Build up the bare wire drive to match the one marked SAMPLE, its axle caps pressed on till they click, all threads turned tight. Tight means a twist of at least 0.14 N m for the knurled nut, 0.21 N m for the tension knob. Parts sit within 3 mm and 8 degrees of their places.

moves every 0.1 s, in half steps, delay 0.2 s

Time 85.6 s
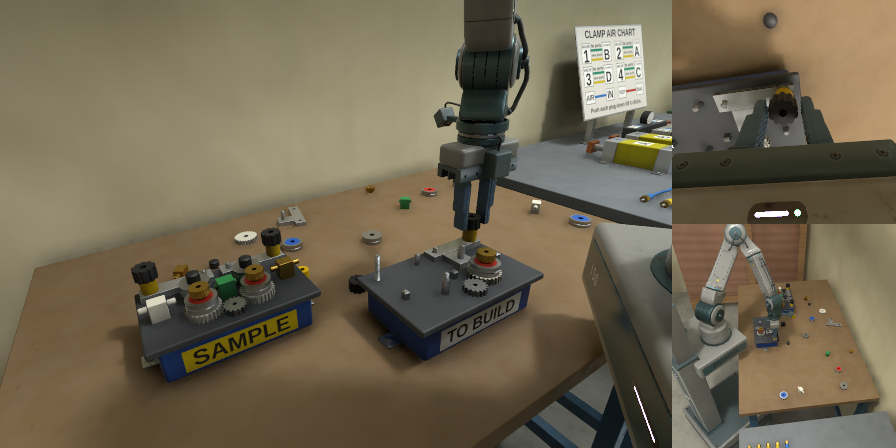C524 R551564388500600500578499562035e536435335

R500500500500374500500
R500500500500374500500
R500500500499374502500
R500500500499374502500
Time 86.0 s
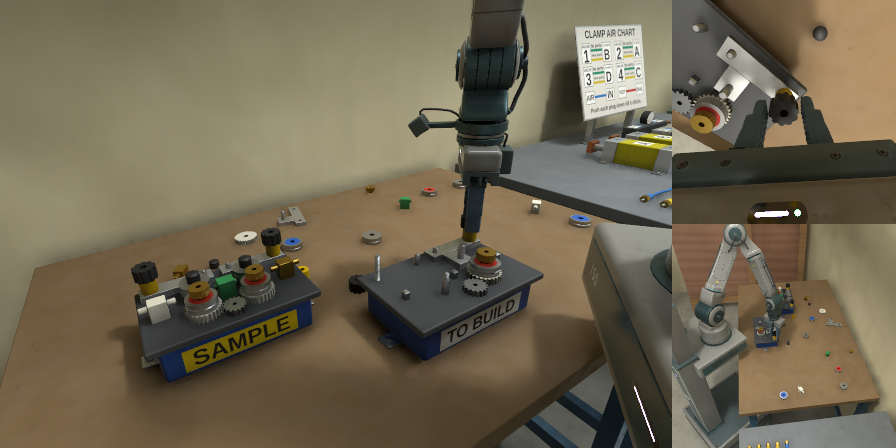C524 R551564388501600501501499600035e546430341

R500498500500372500500
R500498500500372500500
R500500500500374500500
R502500501500374500500
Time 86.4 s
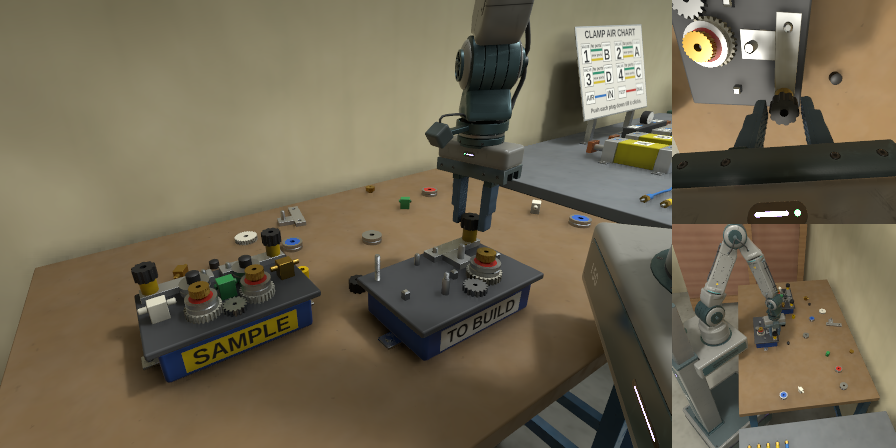C524 R550564388500600501422500563035e554427346

R500500500500374500500
R501500498500374500500
R500500500500374500500
R500500500500374500500
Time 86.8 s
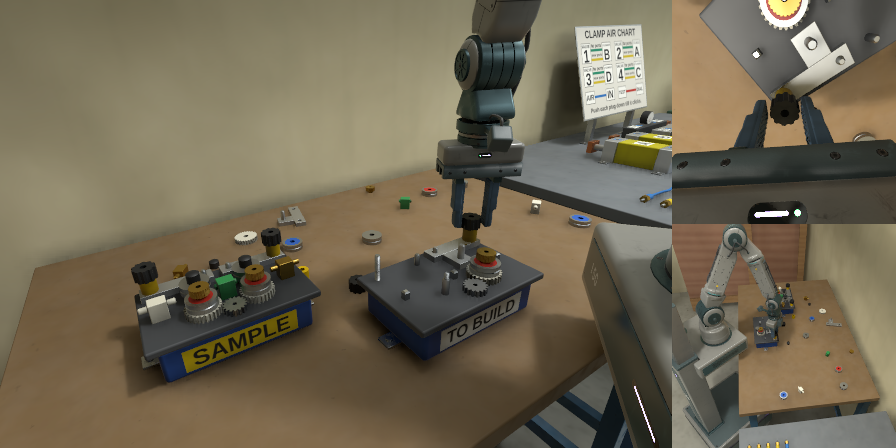C524 R551564388500600501402500479035e561426350

R500500500500374500500
R500500500500374500500
R500500500500374500500
R500500500500374500500
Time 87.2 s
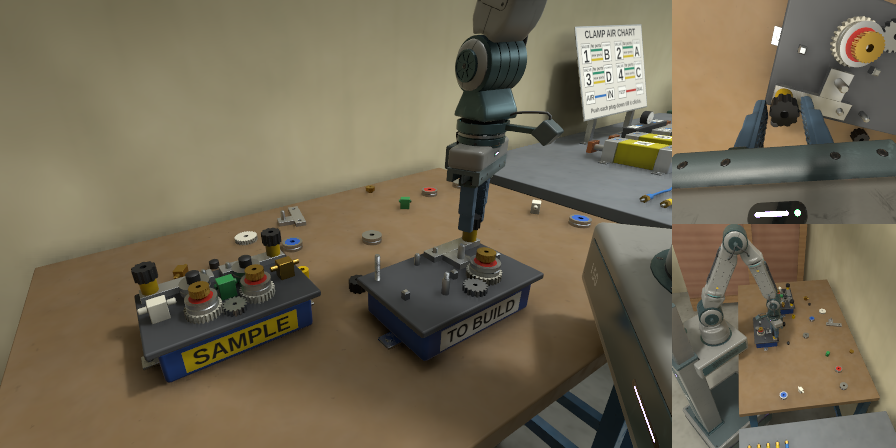C524 R550564388500600501455501411035e567425354

R500500500500374500500
R500500500500374500500
R500500500500374500500
R500500500500374500500
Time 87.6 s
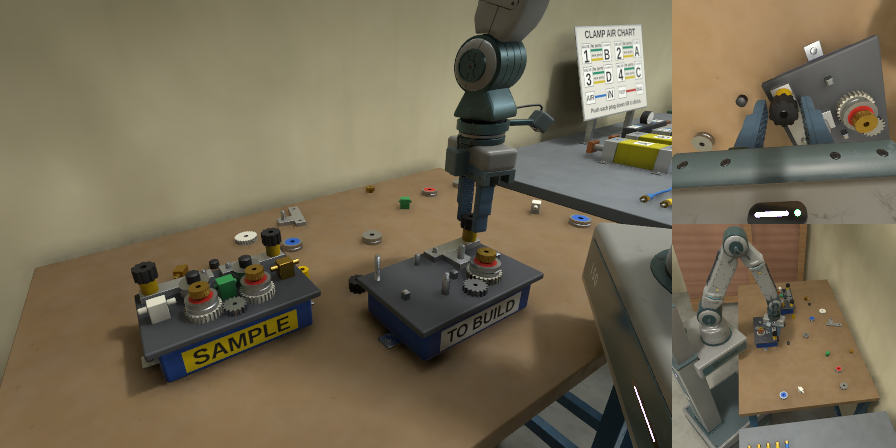C524 R550564388500600500541501409035e573425358

R500500500500374500500
R500500500500374500500
R500500500500374500500
R500500500500374500500
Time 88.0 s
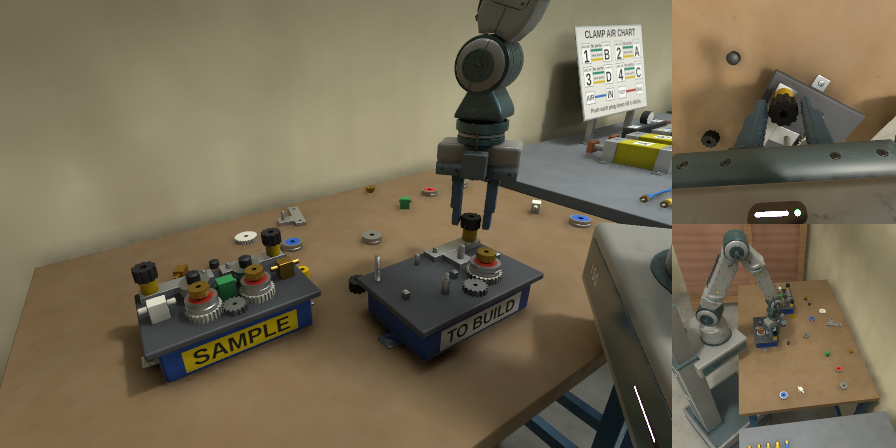C524 R550564388500600500597500475035e579426362

R500500500500374500500
R501500498500382500500
R500500500499424502500
R500500500499468502465
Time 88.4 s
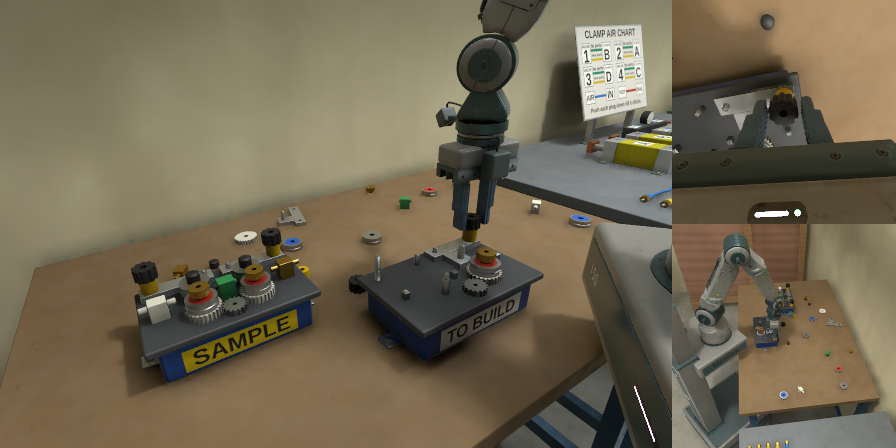C524 R550564388500600500581500559035e585427366

hold
R500500500
hold
hold
hold
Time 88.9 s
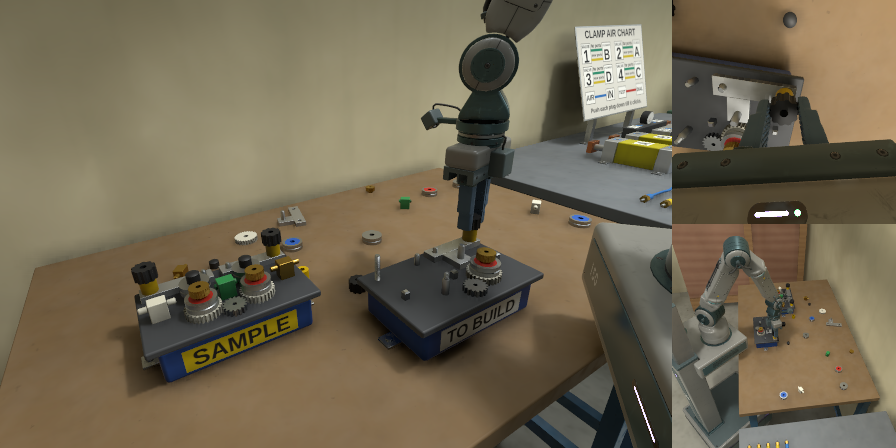C524 R550564388499600500572501569028e586427367

R500500500500550500500
R500500500500600500500
R500500500500626500500
R500500500500628500500
R500500500500626500500
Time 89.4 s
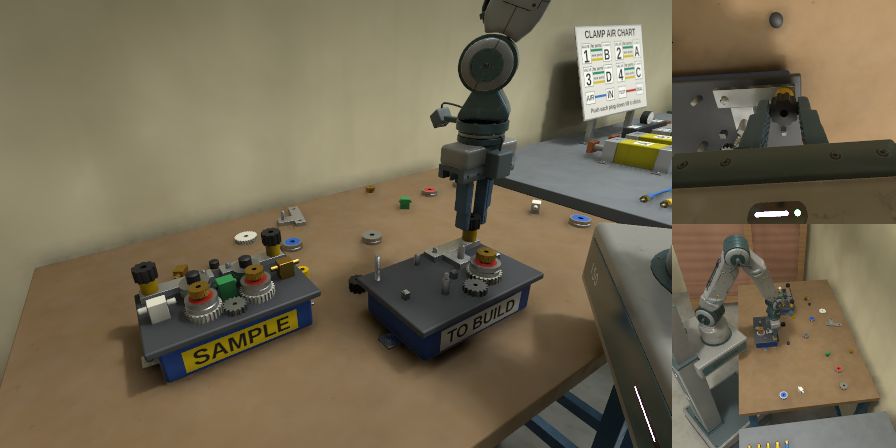C524 R550564388499600500595501532028e582426364

R500500500500626500500
R502500501500626500500
R503500499500628500500
R503500499498628499500e466498477
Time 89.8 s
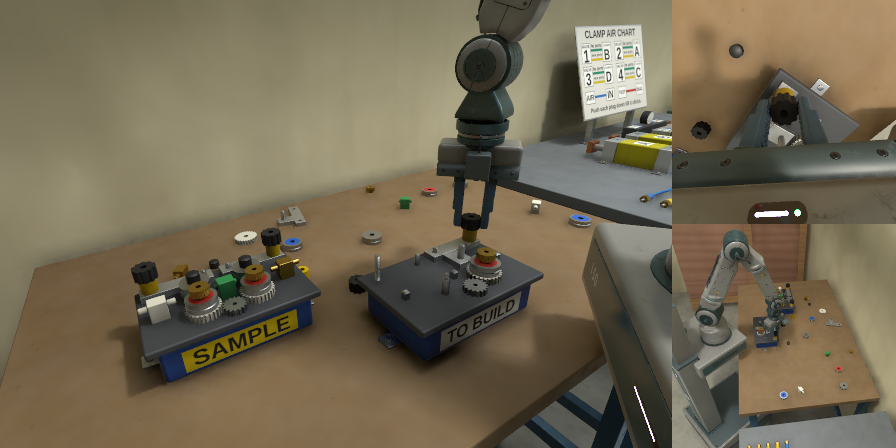C524 R550564388499600501584501446028e576425360

R503500499498626499500
R501500498500626500500
R501500498500626500500
R501500498498626499500
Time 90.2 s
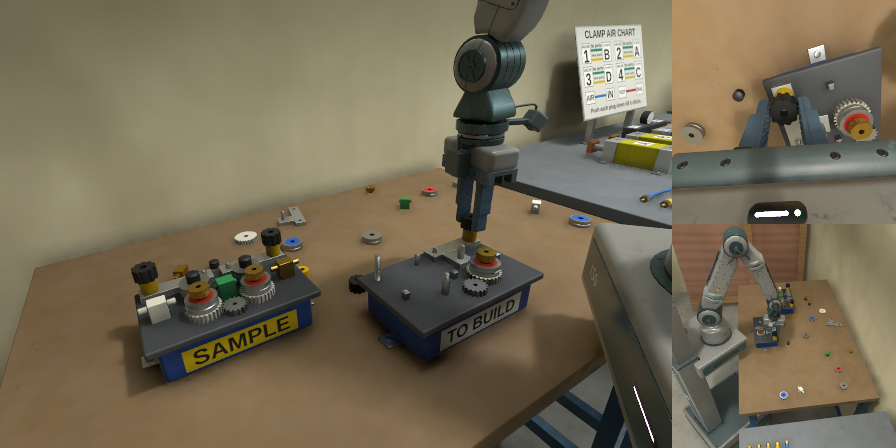C524 R550564388500600501511501401028e570425356

R503500499498626499500
R503500499500626500500
R501500498500628500500
R501500498499628502500
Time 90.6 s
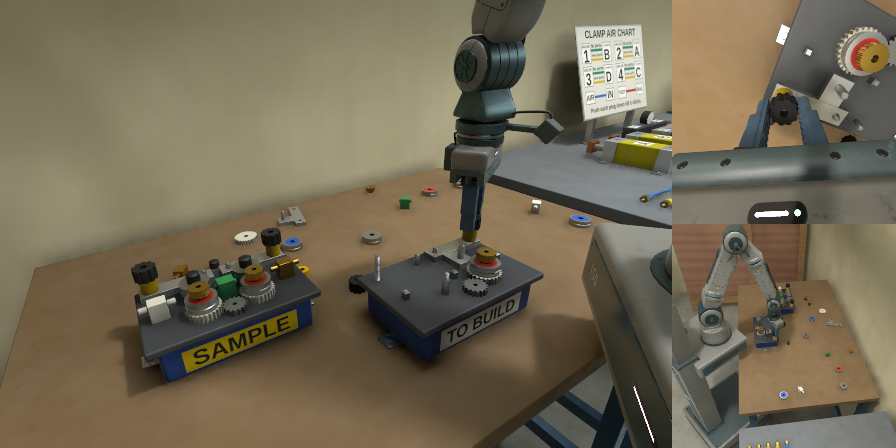C524 R550564388500600501429501429028e564425352

R501500498499626502500
R501500498499626502500
R501500498500626500500
R501500498500626500500
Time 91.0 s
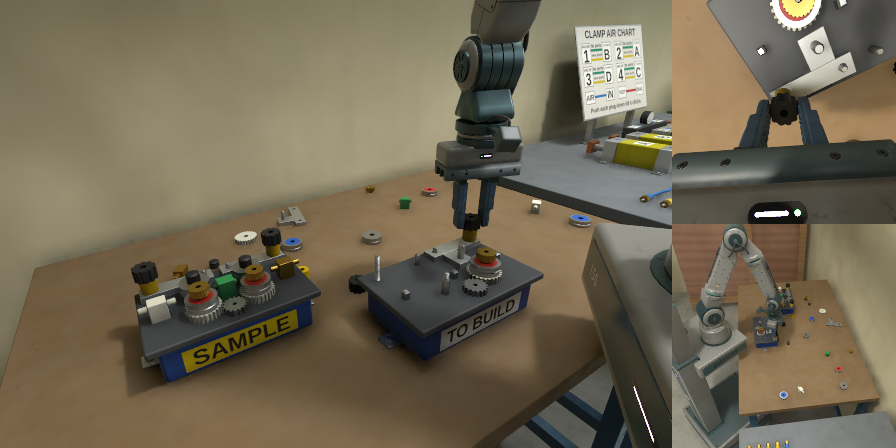C524 R550564388500600501401500511028e558426348

R501500498500626500500
R501500498500626500500
R501500498500628500500
R501500498500628500500
